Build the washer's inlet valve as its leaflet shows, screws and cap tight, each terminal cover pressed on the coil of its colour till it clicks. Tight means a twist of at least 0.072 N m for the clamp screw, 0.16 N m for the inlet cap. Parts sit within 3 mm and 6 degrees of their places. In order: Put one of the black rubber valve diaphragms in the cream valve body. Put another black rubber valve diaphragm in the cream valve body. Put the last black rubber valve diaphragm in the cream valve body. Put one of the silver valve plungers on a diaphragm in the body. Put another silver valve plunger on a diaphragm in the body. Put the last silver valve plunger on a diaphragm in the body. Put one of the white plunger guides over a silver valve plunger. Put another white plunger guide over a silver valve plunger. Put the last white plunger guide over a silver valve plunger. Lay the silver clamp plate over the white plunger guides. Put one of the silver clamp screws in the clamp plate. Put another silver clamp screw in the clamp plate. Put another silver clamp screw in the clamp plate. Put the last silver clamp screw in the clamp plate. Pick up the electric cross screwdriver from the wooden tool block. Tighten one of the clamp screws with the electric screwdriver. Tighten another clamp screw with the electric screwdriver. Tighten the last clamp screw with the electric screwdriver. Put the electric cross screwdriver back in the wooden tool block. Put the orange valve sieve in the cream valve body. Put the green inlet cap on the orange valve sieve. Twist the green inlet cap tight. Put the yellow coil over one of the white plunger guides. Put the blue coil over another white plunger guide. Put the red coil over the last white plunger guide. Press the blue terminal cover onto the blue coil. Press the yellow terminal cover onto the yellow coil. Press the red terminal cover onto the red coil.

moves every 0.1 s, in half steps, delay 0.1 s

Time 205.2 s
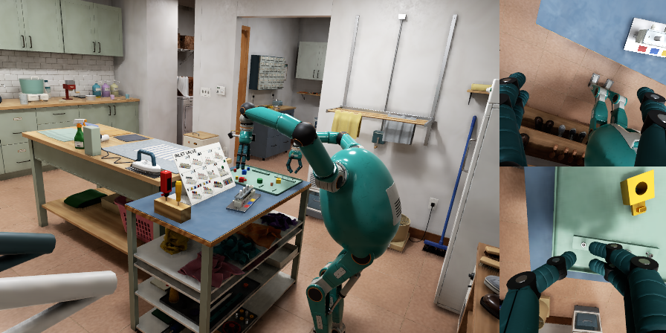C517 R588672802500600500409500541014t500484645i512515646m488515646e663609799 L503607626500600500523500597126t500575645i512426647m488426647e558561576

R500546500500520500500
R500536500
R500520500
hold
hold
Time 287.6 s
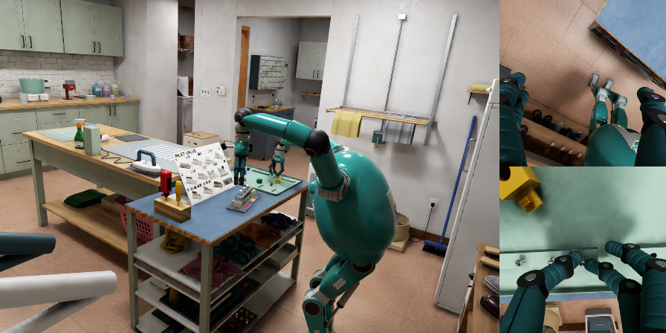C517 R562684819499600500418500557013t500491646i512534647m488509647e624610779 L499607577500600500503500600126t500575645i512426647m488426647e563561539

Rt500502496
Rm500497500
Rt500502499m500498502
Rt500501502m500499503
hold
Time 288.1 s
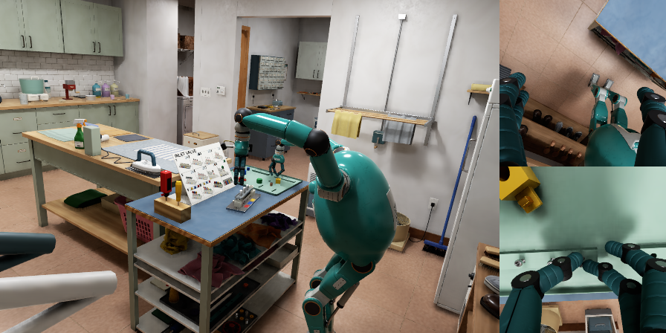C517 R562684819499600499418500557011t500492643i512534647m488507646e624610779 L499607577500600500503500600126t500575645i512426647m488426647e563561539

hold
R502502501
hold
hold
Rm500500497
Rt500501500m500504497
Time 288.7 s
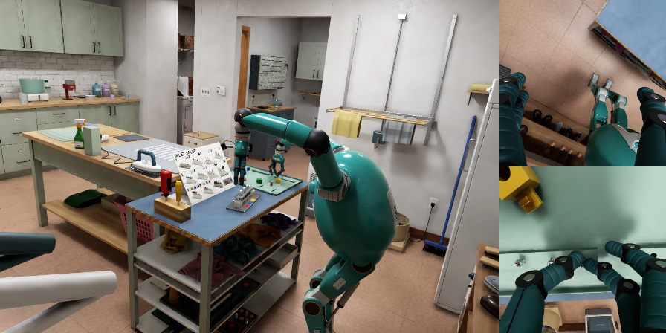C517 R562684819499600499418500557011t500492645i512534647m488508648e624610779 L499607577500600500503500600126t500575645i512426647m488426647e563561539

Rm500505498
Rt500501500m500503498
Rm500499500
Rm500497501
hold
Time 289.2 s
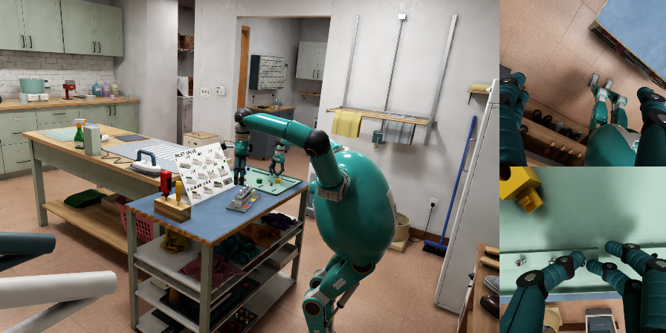C517 R562684819500600499418500557012t500493645i512534647m488511645e624610779 L499607577500600500503500600126t500575645i512426647m488426647e563561539

Rt500499500
Rt500498500
Rm500499500
hold
Rt500499501
Rt500488500m500511500
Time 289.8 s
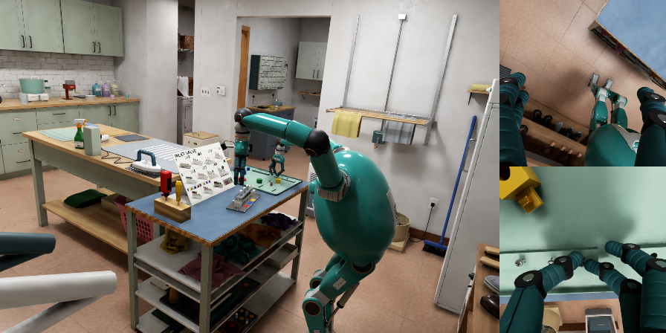C517 R562684819499600499418500557012t500492644i512534647m488509646e624610779 L499607577500600500503500600126t500575645i512426647m488426647e563561539

Rt500484499
Rt500485498
Rt500494500
Rt500501501
Rt500503502
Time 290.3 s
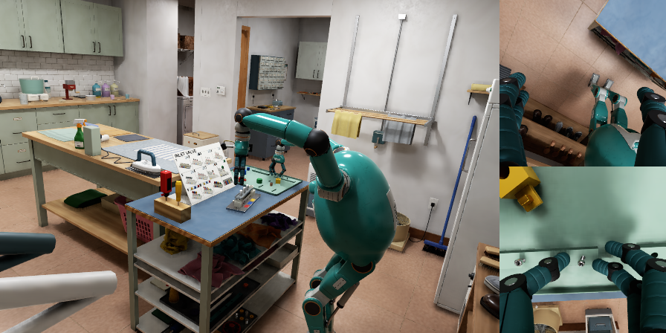C517 R562684819499600500418500557033t500476644i512534647m488519646e624610779 L499607577500600500503500600126t500575645i512426647m488426647e563561539

Rt500503501
hold
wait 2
R504502501
R509502501
R509502501
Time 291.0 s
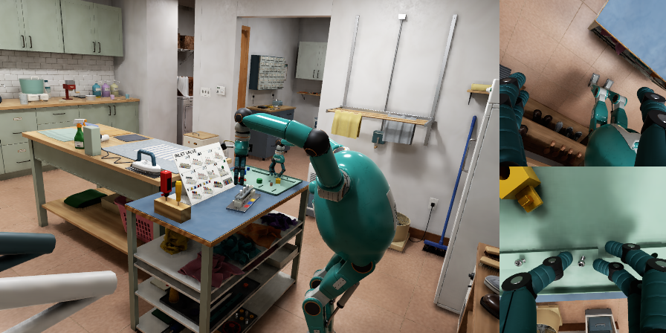C517 R563684819499600499418500557030t500479645i512534647m488520646e624610779 L499607577500600500503500600126t500575645i512426647m488426647e563561539

hold
hold
hold
Rt500512500m500490500
hold
Rt500509500
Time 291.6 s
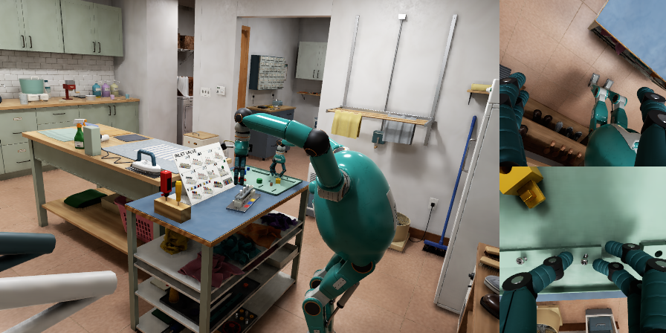C517 R564684819499600499418500557027t500482645i512534647m488518647e625610779 L499607577500600500503500600126t500575645i512426647m488426647e563561539

hold
Rm500497500
Rt500502500m500496500
Rt500503499m500495499
Rm500494498
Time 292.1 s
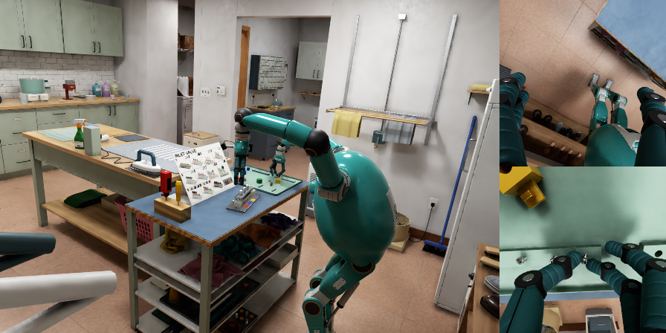C517 R564684819499600500418500557015t500490646i512534647m488511647e625610779 L499607577500600500503500600126t500575645i512426647m488426647e563561539

Rt500504499
Rm500494497
hold
hold
hold
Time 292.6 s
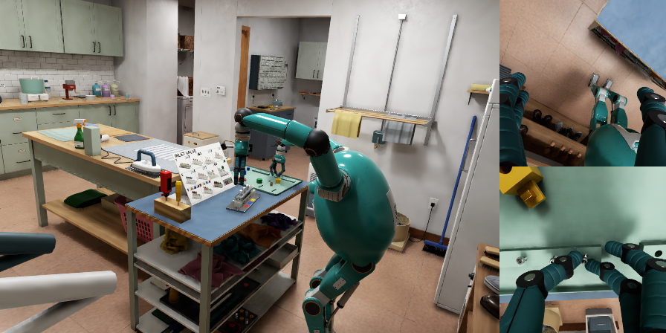C517 R564684819499600500418500557013t500491646i512534647m488510647e625610779 L499607577500600500503500600126t500575645i512426647m488426647e563561539

hold
hold
R497500501
R494500501
R493498500
R494498498
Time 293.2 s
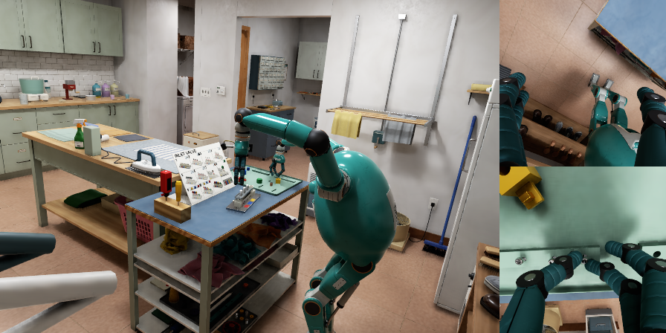C517 R563684820499600499418500557013t500491646i512534647m488510647e625610779 L499607577500600500503500600126t500575645i512426647m488426647e563561539

hold
R497500501
hold
hold
R500490500
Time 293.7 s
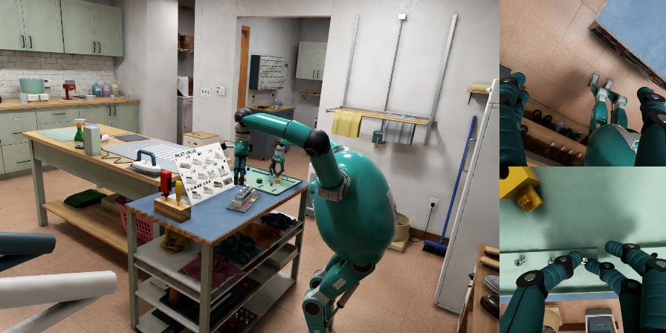C517 R562684819500600499418500557013t500491646i512534647m488509647e624611779 L499607577500600500503500600126t500575645i512426647m488426647e563561539

R500478500
R500464500
R500458500
R500472500
R500490500
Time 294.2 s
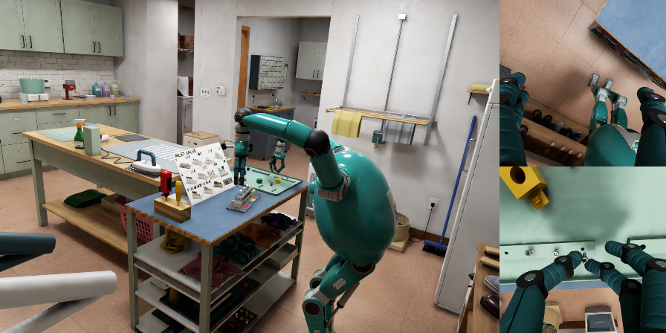C517 R562676820499600500418500557013t500491646i512534647m488509646e625608779 L499607577500600500503500600126t500575645i512426647m488426647e563561539

hold
hold
R495478479500498500500
R486458454
R477460421500496500500e517470500
R469476391498496499500e514470497
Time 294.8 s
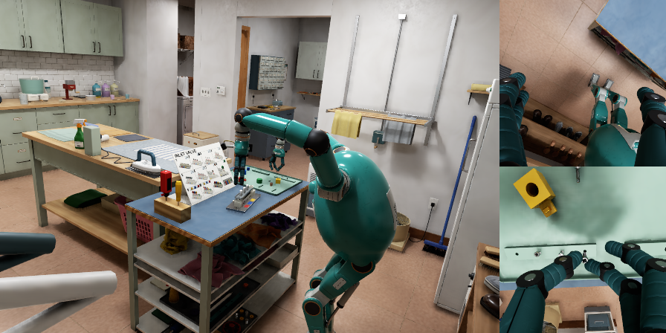C517 R561671815499600500417500556013t500491646i512534647m488509646e627605779 L499607577500600500503500600126t500575645i512426647m488426647e563561539

R465484376498496499500e507480497
R464486373498494499500
R464488373498494499500
R463488372498494499500
R463488372500492500500
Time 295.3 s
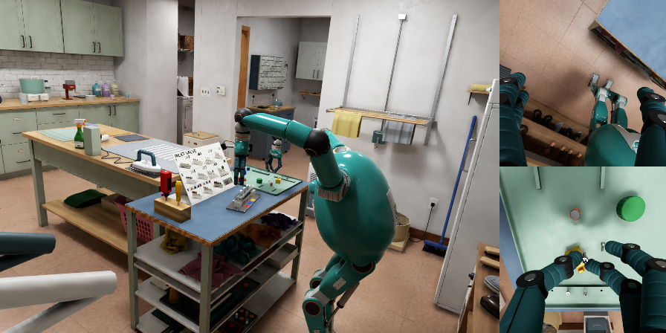C517 R552666783500600500415500552013t500491646i512534647m488509646e627601778 L499607577500600500503500600126t500575645i512426647m488426647e563561539

R463488374499492502500
R461488373497494501500e440500488
R456488374498494499500e428496481
R448488379498492499500
R440486383498492499500
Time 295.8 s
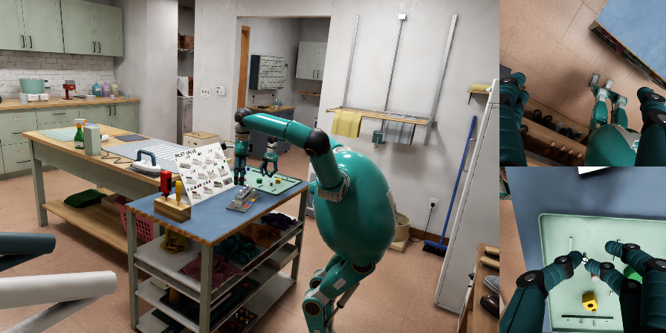C517 R542663749500600500411500546013t500491646i512534647m488509646e612601775 L499607577500600500503500600126t500575645i512426647m488426647e563561539

R433488386500494500500
R430488388500494500500
R428488389499492502500e403496433
R428486389499492502500
R428486389500494500500
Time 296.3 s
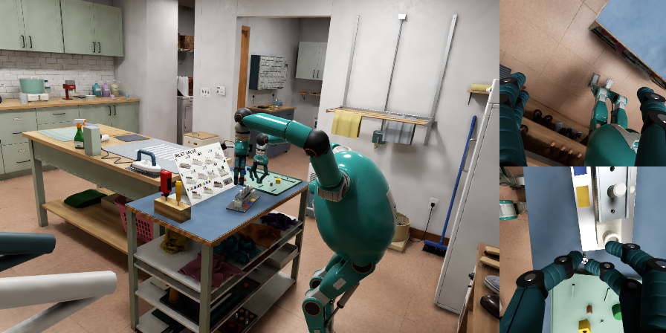C517 R525660717500600500409500540013t500491646i512534647m488509646e586602762 L499607577500600500503500600126t500575645i512426647m488426647e563561539

R427488391500494500500
R432488399501494503500
R440490407501496503500e444492410
R448494420499496502500
R455502435
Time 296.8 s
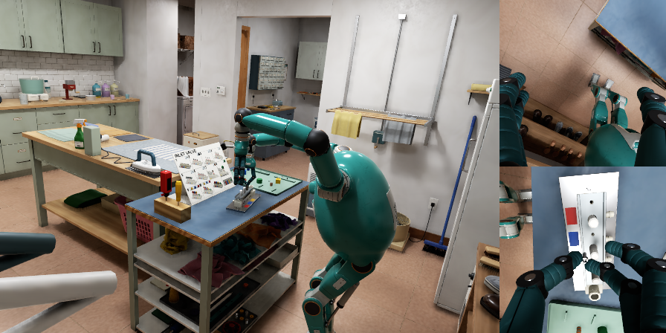C517 R508657692500600500407501536013t500491646i512534647m488509646e565601736 L499607577500600500503500600126t500575645i512426647m488426647e563561539

R470514455
R482524473501498503500
R492520490
hold
R500500500
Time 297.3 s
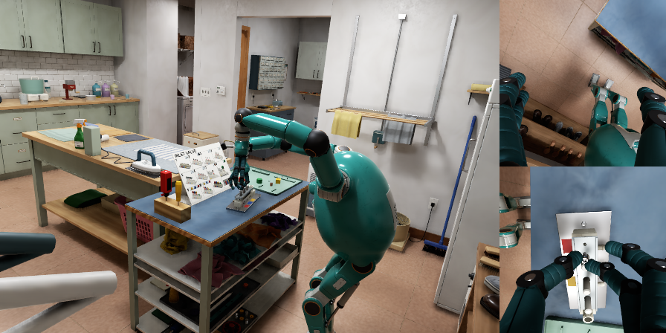C517 R500660678500600500406500534013t500491646i512534647m488509646e559604724 L499607577500600500503500600126t500575645i512426647m488426647e563561539

hold
R500502500
R499512502
R499524502501500498500
R500526500
R500522500
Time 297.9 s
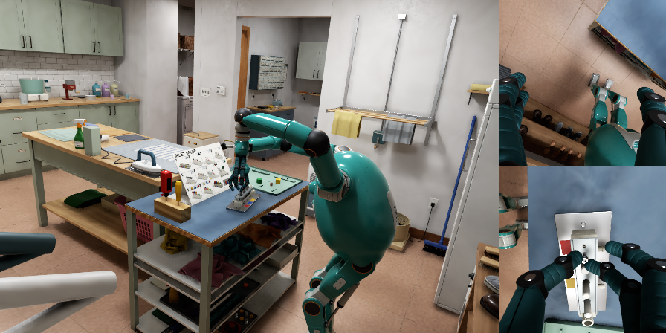C517 R500662678500600500406500534013t500491646i512534647m488509646e559605724 L499607577500600500503500600126t500575645i512426647m488426647e563561539

hold
R500504500
hold
hold
R500506500
R500510500
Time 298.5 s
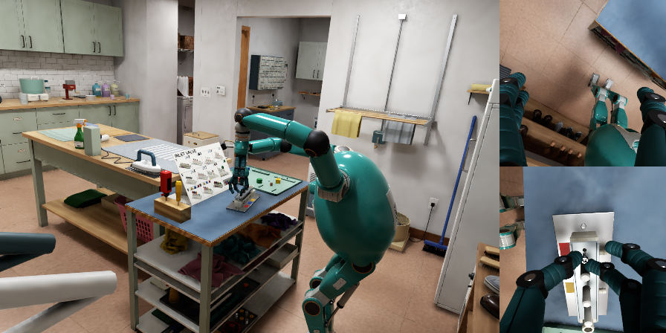C517 R500665678500600500406500534013t500491646i512534647m488509646e559607724 L499607577500600500503500600126t500575645i512426647m488426647e563561539

R500512500
R500510500
R500510500
R500508500
hold
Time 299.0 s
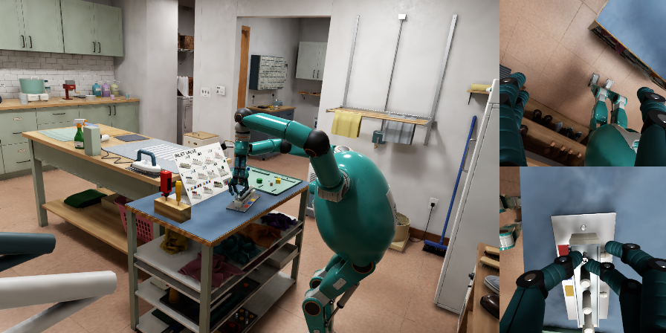C517 R500668678500600500406500534013t500491646i512534647m488509646e559608724 L499607577500600500503500600126t500575645i512426647m488426647e563561539

hold
hold
R500504500
R500506500
hold
R500502500
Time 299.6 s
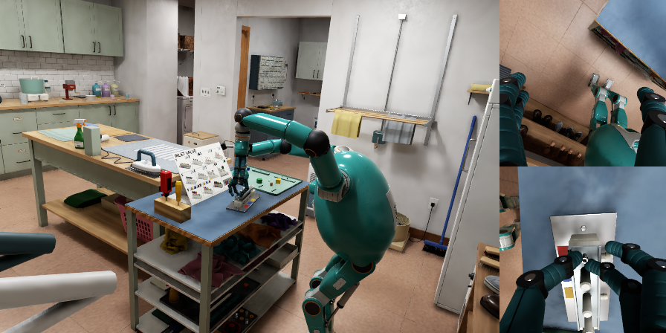C517 R500669678500600500406500534013t500491646i512534647m488509646e559609724 L499607577500600500503500600126t500575645i512426647m488426647e563561539

hold
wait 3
R500502500
hold
hold
hold
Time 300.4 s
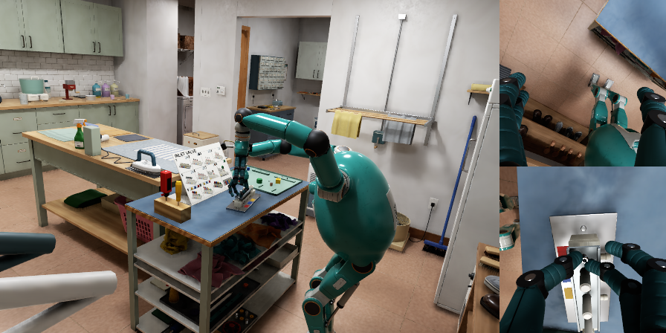C517 R500670678500600500406500534013t500491646i512534647m488509646e559609724 L499607577500600500503500600126t500575645i512426647m488426647e563561539

hold
hold
hold
hold
hold
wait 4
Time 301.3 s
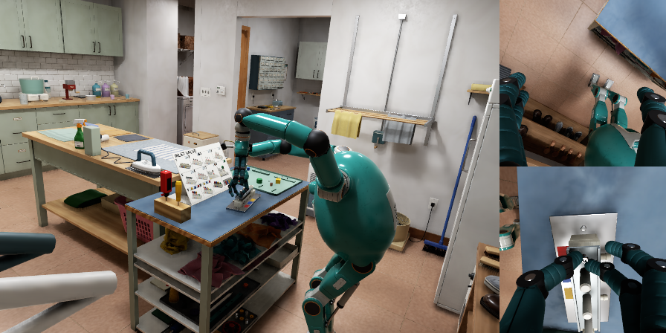C517 R500670678500600500406500534013t500491646i512534647m488509646e559609724 L499607577500600500503500600126t500575645i512426647m488426647e563561539

hold
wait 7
Rt500496500m500504500
Rt500493500m500507500
Rt500491500m500508500
Rt500491501m500508500
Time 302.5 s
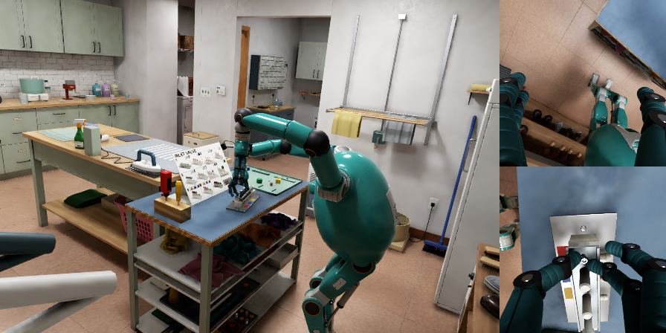C517 R500670678500600500406500534017t500489645i512534647m488512646e559609724 L499607577500600500503500600126t500575645i512426647m488426647e563561539

Rt500492502m500507501
Rt500494503m500504502
Rt500497504m500501503
Rt500499504m500496503
Rt500501503m500494502
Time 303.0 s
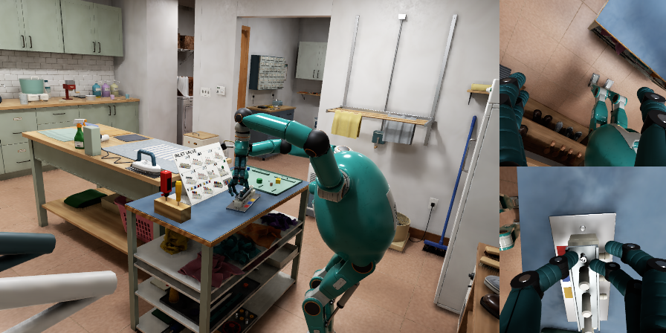C517 R499669678500600500406500534021t500487647i512534647m488515647e559609724 L499607577500600500503500600126t500575645i512426647m488426647e563561539

hold
Rt500500498m500500498
Rt500499495m500506498
Rt500496495m500510498
Rt500496495m500504499
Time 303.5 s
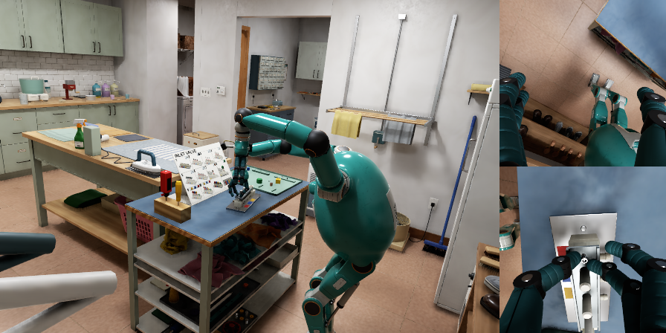C517 R500670678500600500406500534017t500489644i512534647m488513646e559609724 L499607577500600500503500600126t500575645i512426647m488426647e563561539

Rt500497498
Rt500499503m500499502
R499494502t500496504i500495500m500500501
R500472500t500497504i500488500
R504450508500502500500i500488500e505468506
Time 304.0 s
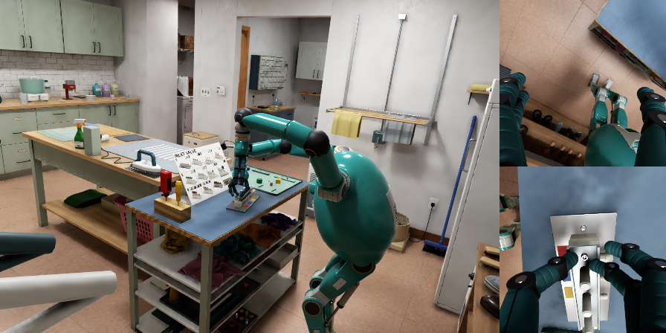C517 R500669678500600500406500534021t500485644i512532647m488515646e559609724 L499607577500600500503500600126t500575645i512426647m488426647e563561539

R520448538i500488500e519464540
R539462571498504499500t500507498i500496499m500495499e535474576
R553486595498506499500t500519491i500488495m500486494
R558498609t500501499i500498499m500499500
R562506611501504498500t500492502i500498501m500505502
